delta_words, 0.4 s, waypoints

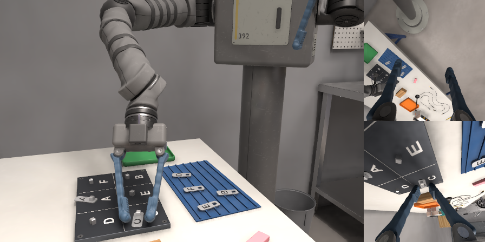R -78 299 473, 1 79 -61, 100 0 2, 25. L 311 20 653, 0 100 0, 83 0 -55, 124. Camera 1128, 0 27 96, 100 0 0

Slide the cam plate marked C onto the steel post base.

R up 50 away 10 tipaway 0 open 1 L right 0
